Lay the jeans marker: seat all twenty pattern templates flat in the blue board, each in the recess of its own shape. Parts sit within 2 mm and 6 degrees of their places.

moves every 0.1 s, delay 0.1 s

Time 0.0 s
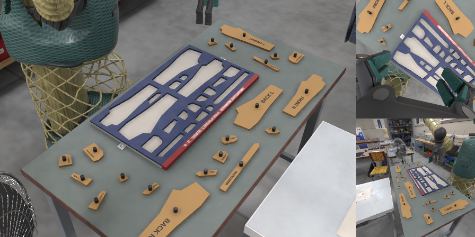C545 R525687565500600500475500403112e427598502

hold
B501500495
B504500482
B509500466
R499500498 B512499451
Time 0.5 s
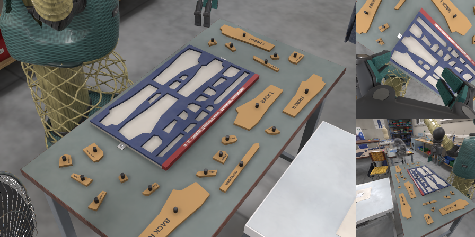C545 R523687560500600500471500404112e424598501

B515499440
B516499436
B516499435
B515499440
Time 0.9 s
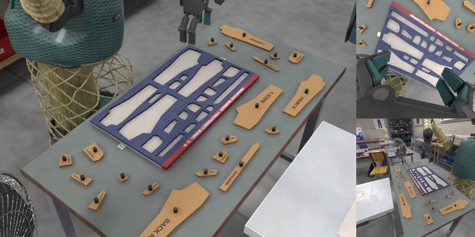C545 R512687534500600501455501411112e405598494

B512499450
B508500466
B505500483
R502499502
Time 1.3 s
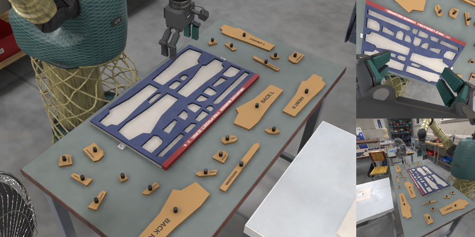C545 R501687517501600501443501418112e388598491

R502500502
hold
hold
hold
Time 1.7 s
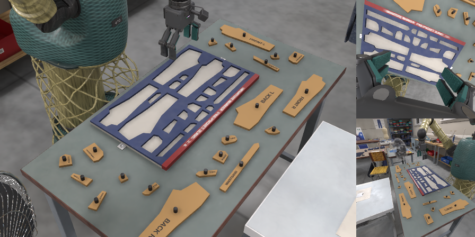C545 R501687517500600500443501418112e387598491

R504504495500500500460
R509508488499500500460
R516514478500500500460
R522520470500500500460e520513489
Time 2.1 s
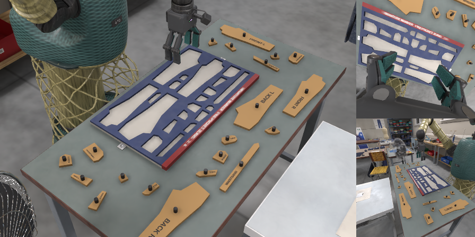C545 R504689513500600500443500418080e389599491

R527525462500500500460e525518487
R531528457e529521487
R533529454e531522487
R533530454e532523488
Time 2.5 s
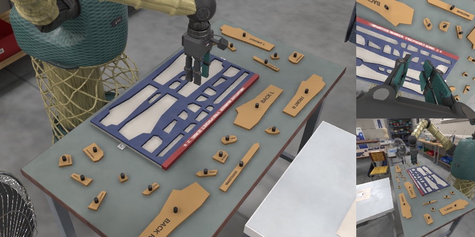C545 R516700496500600501443500418032e400606485

R533530454e532525489
R533530454e533527490
R534529454e533527491
R533530454e534529493
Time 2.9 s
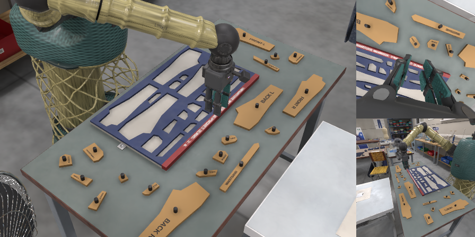C545 R530713475499600501443500418032e414617480

R533530453e535532494
R533530454e535534495
R530529460e533532497
R525527467e528530498
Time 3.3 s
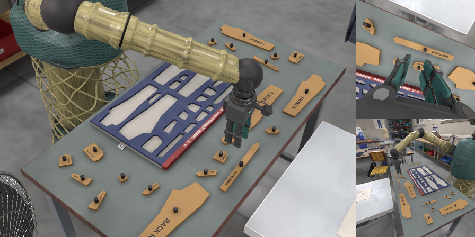C545 R544727455499600501443500418032e429631477

R518524476
R512522484
R506513492
R503503498
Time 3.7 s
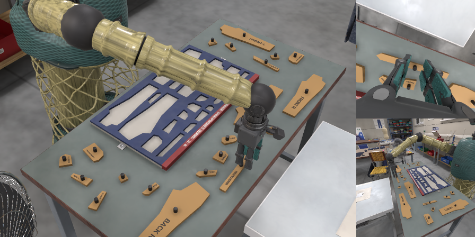C545 R550737446499600501443500418032e440643477

hold
hold
R500507501
R500513500
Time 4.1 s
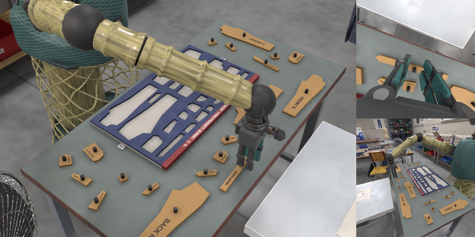C545 R551737445500600500443500418032e440643477

R500513500
R500510500
R500507501
R500504501
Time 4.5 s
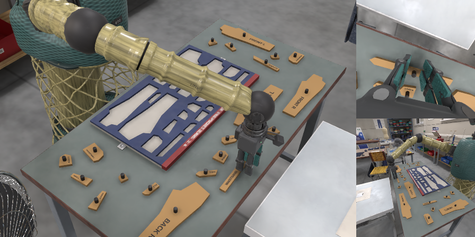C545 R551743445500600500443500418032e441645477

hold
hold
R500500500500500500468
hold
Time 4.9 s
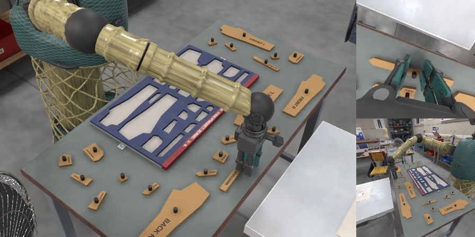C545 R551744446500600500443500418032e441646476

hold
hold
hold
hold
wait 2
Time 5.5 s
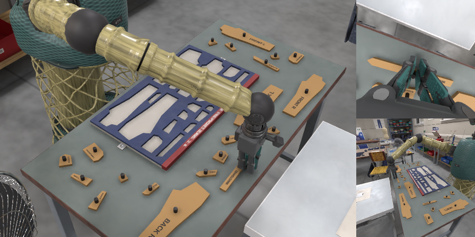C545 R551744445500600500443500418010e442646477

R500495501
R500490501
R499483500e496494500
R500479501500499500500e495493500
R500479506500495500500e495492501
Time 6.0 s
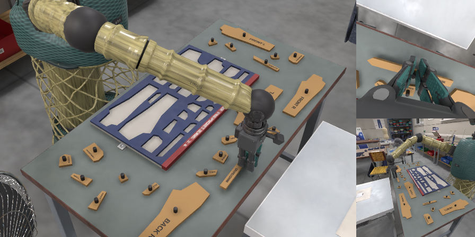C545 R551740446500600500443500418010e441644477

R500483513500489501500
R499487521500481501500
R498489529500474500500
R497494536500467500500e490494497
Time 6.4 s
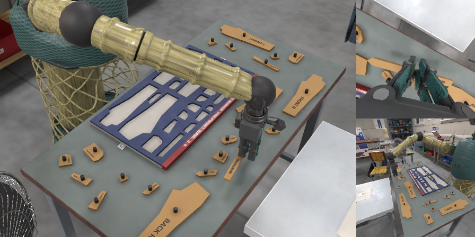C545 R551733451500600500458500409010e438640477

R498498541500462500500e492498496
R498500543501460500500e494499497
R497500544501460500500e495499498
R497499544501459500500e497499499
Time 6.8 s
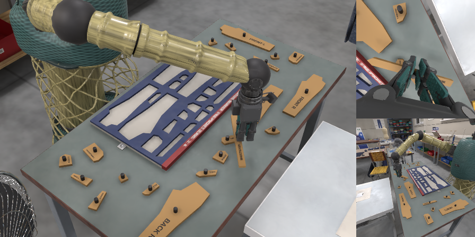C545 R550731468500600499511499401010e435638476

R497499544500459500500e499501499
R497500544500459501500e500502499
R497500544501460501500e502502500
R498499544501460500500e503503500
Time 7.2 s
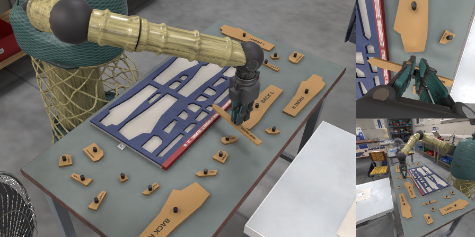C545 R548731487500600499567499426010e434638476

R498500544500459500500e504504500
R497500543500459500500e506504501
R497500544501459501500e508504502
R497500544501459501500e509504503
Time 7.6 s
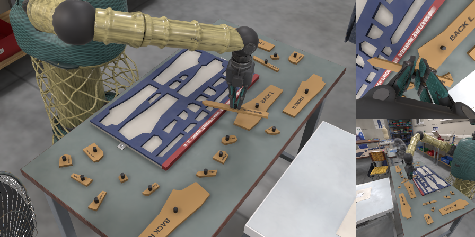C545 R547731506501600499598499478010e436639476

R497500543500460500500e510504504
R497499543500460500500e511505504
R497499543501460500500e513506505
R498501538501464501500e513506505
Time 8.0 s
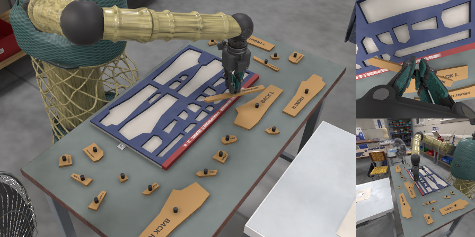C545 R546731525500600499592500539010e440640478

R498504532500470500500e512505505
R499509523500478500500e510507503
R499514515501486500500e509510501
R500513508501493500500e506508500
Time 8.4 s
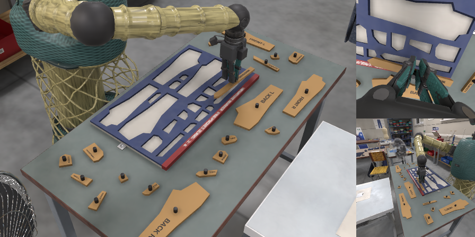C545 R545733539500600499565500576010e446643480

R500507503e503504500
R499502501
hold
hold
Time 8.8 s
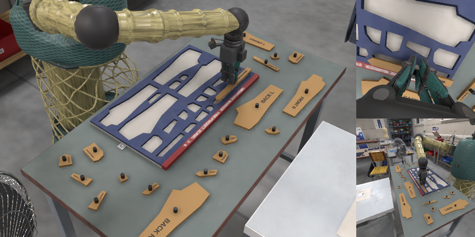C545 R545737541500600500560500580010e447645480

hold
R498503501
R496506502
R496506502
